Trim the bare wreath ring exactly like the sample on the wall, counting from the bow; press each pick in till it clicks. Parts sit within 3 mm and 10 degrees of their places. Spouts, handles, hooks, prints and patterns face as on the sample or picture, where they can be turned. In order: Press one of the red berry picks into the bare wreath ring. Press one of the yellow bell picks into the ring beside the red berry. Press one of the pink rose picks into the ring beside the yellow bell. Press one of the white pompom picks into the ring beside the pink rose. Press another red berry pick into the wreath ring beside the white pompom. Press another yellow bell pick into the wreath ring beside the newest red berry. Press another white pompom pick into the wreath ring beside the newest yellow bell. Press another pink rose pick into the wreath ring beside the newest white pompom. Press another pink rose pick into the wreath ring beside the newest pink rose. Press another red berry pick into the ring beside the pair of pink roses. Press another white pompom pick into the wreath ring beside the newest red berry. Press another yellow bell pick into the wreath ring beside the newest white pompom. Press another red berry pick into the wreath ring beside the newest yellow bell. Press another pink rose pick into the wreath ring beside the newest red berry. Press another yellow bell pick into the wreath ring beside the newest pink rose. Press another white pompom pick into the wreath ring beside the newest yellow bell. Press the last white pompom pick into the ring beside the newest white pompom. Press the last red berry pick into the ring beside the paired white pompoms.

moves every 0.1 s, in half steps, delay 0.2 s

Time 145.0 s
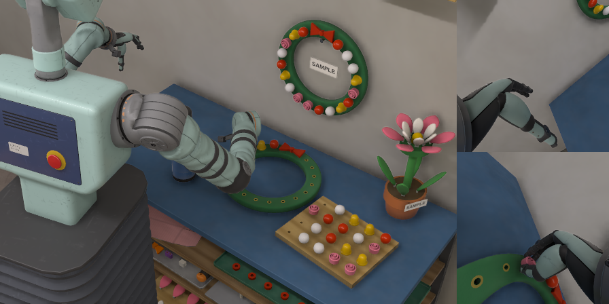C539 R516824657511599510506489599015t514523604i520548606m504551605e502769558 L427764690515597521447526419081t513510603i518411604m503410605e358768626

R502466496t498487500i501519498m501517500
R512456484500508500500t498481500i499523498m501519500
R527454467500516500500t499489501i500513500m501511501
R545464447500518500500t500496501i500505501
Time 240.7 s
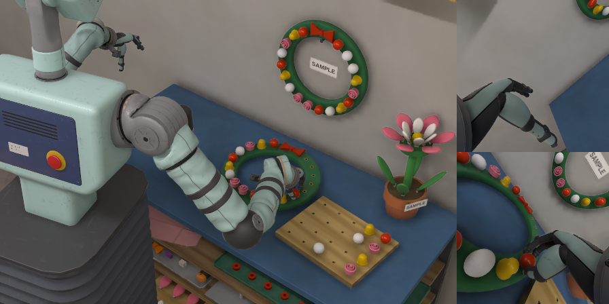C539 R548824603514599505551488585017t508522604i526550604m507553605e507768513 L427764689515597521447526419081t513510603i518411604m503410605e358768626

R498520498
R500498500500500500500t511540478i491487494
hold
hold
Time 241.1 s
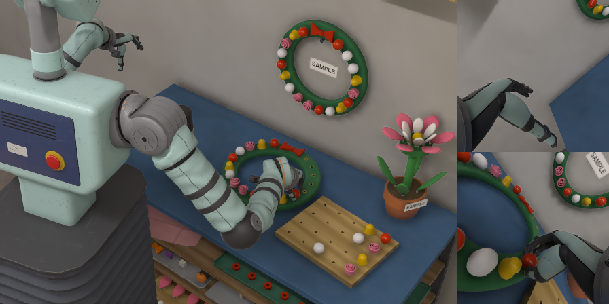C539 R547825603515599505551488585016t507524603i526549604m506555605e507769513 L427764689515597521447526419081t513510603i518411604m503410605e358768626

Ri495482492m498479489
hold
hold
R504498498498500502500t510536483i500482492m501482491
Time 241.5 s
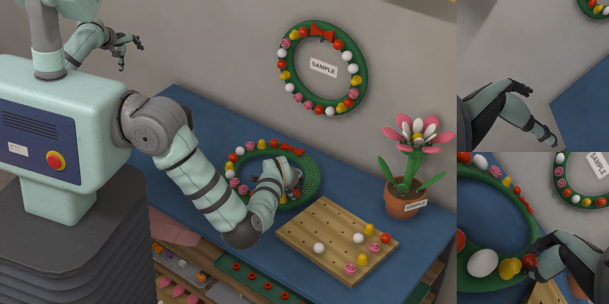C539 R547825603514599505551488585018t506523604i518553605m504554605e506769513 L427764690515597521447526419081t513510603i518411604m503410605e358768626

Rt504516496i501492498m501492498
R502496498t499500500i501500500m500500501
R500494498t498499499i499501500m498501500
R500482498t499499500i499502500m499502500
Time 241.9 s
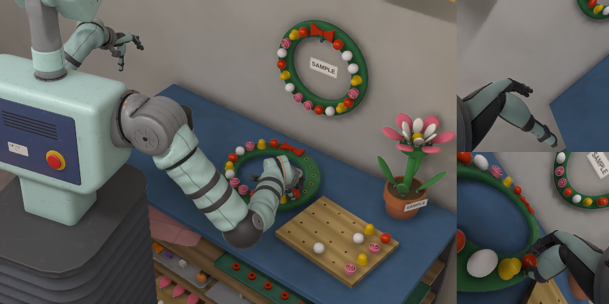C539 R547825603513599504551489586019t507521604i520553605m505554605e507768513 L428764690515597521447526419081t513510603i518411604m503410605e358768626

R504466496t499499499i499502499m500502499
R514452484500510500500t500497500i498504500m500505500
R525450467500520500500t503492500i500510500m501510500
R545462447500526500500t505488500i501515500m501514500
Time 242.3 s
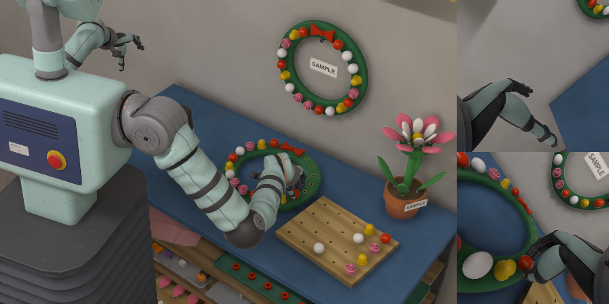C539 R548820602514599504552489585024t506519604i518555605m504556605e508767511 L428764690514597521447526419081t513510603i518411604m503410605e358768626

R560474430500528498500t505490501i502512500
R568486424500528498500t504494501m501506500
R570492422500528500500
R570496420500528500500
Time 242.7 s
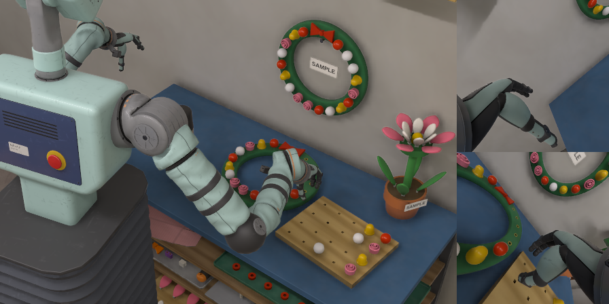C539 R559813590514599502567489573049t511508604i519570605m504570605e508764504 L428764689515597521447526419081t513510603i518411604m503410605e358768626

R568496422500528498500
R568496422500528498500
R568498422498528500500t500501500
R568502422498528500500
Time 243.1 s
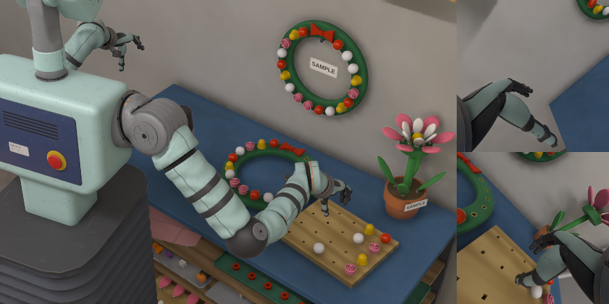C539 R575813573514599499581489557051t512507605i520571605m505571605e509761499 L428764689514597521447526419081t513510603i518411604m503410605e358768626

R566506424500528498500
R554512438500524498500
R539516455498520498500
R521516473498516498500
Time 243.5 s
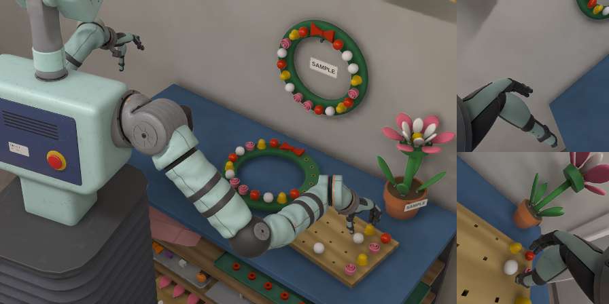C539 R590815556513599496591489539050t512508605i520571605m505571605e511759499 L428764689514597521447526419081t513510603i518411604m503410605e358768626

R508514488500510498500
R502506496
hold
hold
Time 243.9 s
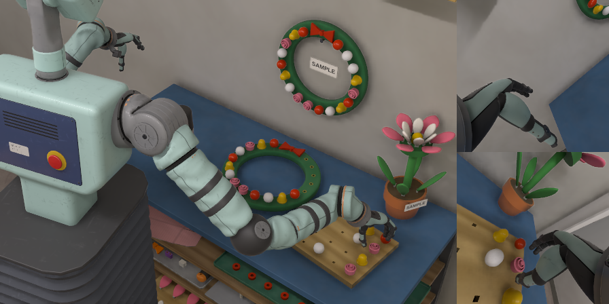C539 R595819551513599495595489530050t512508605i520571605m505571605e511761501 L428764690514597521447526419081t513510603i518411604m503410605e358768626

R498508500t500502500i500497500m500497500
R498522500t500504500i500495500m500495500
R498524500i500495500m500495500
R498518500t500504500i500495500m500495500
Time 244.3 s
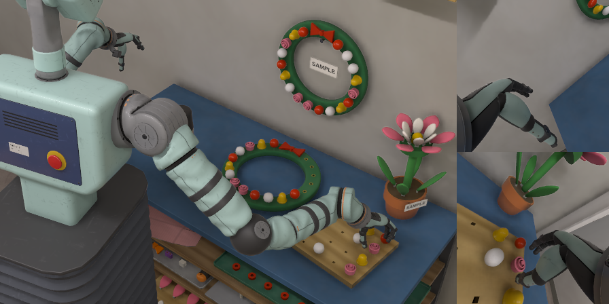C539 R595821551513599494595489530048t512508605i520570605m505569605e510761502 L428764689514597521447526419081t513510603i518411604m503410605e358768626

R498510498t500504500i500495500m500495500
R498504498t500504500i500495500m500495500
Rt500504500i500496500m500495500
Rt500505500i500496500m500495500
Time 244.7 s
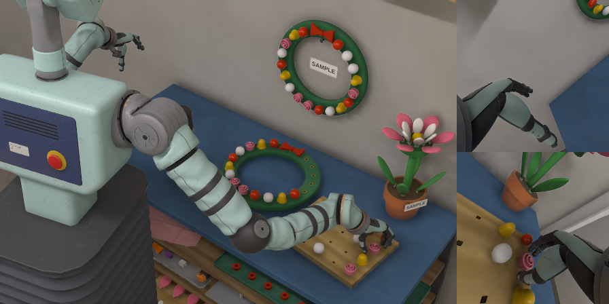C539 R595825551513599494595489530037t513513605i520563605m505563605e510762504 L428764689514597521447526419081t513510603i518411604m503410605e358768626

Rt500505500i500496500m500495500
Rt500505500i500496500m500495500
Rt500505500i500496500m500495500
Rt500506500i500496500m500495500
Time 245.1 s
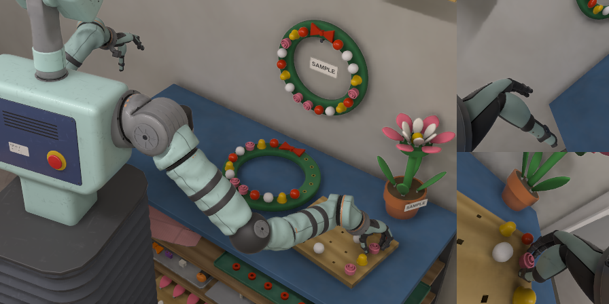C539 R595825551514599494595489530027t513518605i520558605m505557605e510762504 L428764689514597521447526419081t513510603i518411604m503410605e358768626

R498494500t500502499i501500500m500499499
R496488500t501510497i500497499m500496498
R498476498t502518495i499493498m500492497
R496464500500502500500t502523493i498489497m500489496
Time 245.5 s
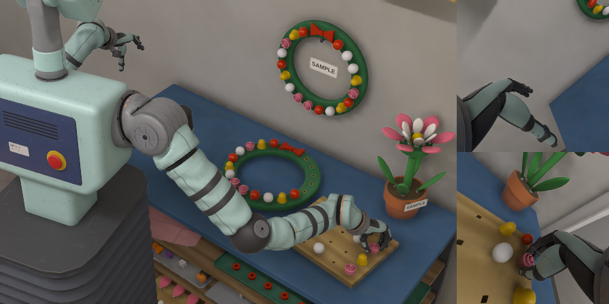C539 R595824551514599495595489530022t513521605i520556605m505554605e510762504 L428764689514597521447526419081t513510603i518411604m503410605e358768626

R488448510500506500500m500489495
R479440529500508500500i499488497m499488495e500500498
R462448555500510500500
R446464578500512500500t502520493i499490497m499490496
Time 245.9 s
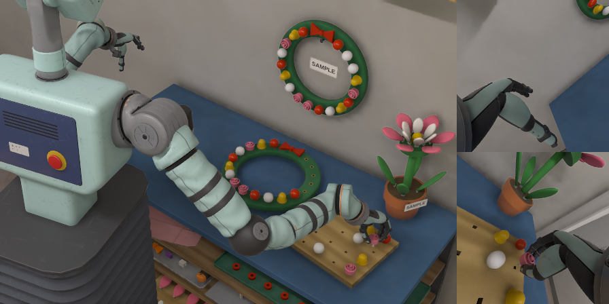C539 R593815554513599494596489527016t513524604i520554605m505552605e510762502 L428764689514597521447526419081t513510603i518411604m503410605e358768626

R438478588500512500500
R436488590500512500500
R436494590500512500500
R436496590500512500500e476530581
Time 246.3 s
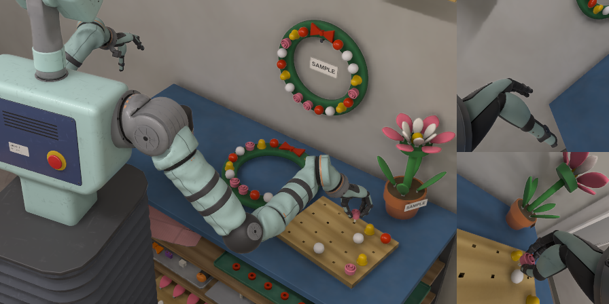C539 R579810575513599493598489516014t513525604i520553605m505551604e505770513 L428764690514597521447526419081t513510603i518411604m503410605e358768626

R436496590500512500500e474524583
R436498590500512500500e470520587
R436504590500512500500e468516589
R438510588500512500500e470510585
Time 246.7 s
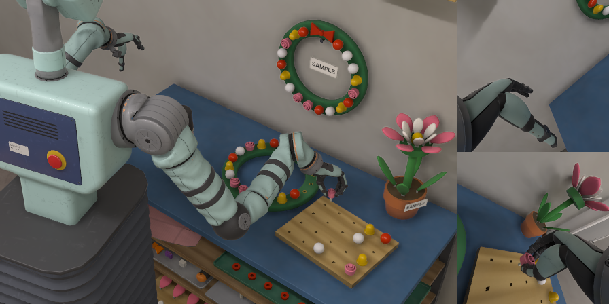C539 R567810592512599491599489508013t513526604i520553605m505551604e499776531 L428764689514597521447526419081t513510603i518411604m503410605e358768626

R450518569500510500500
R463522549500508500500
R481522525500506500500
R492518506
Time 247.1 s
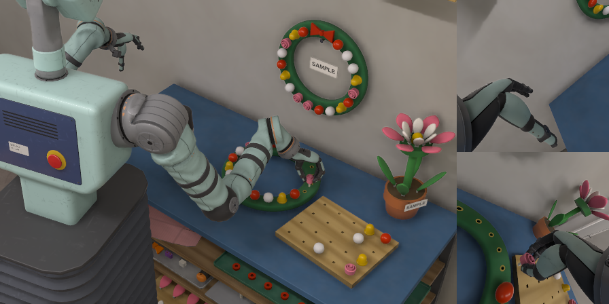C539 R556814608511599490599489500013t513526604i520553605m505551604e493777545 L428764690515597521447526419081t513510603i518411604m503410605e358768626

hold
R500500498
R500498498
hold
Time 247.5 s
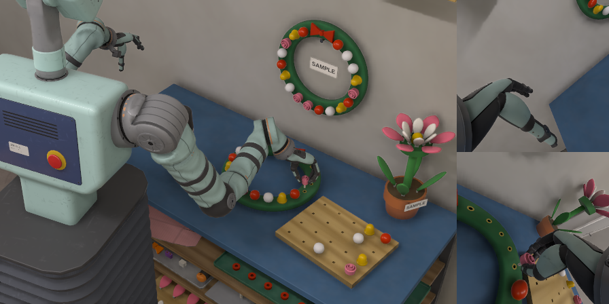C539 R555817609511599490599489499013t513526604i520553605m505551604e492777547 L428764689515597521447526419081t513510603i518411604m503410605e358768626

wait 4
R496502500
R494506500t501519493m500492497
R496506500
R500508498
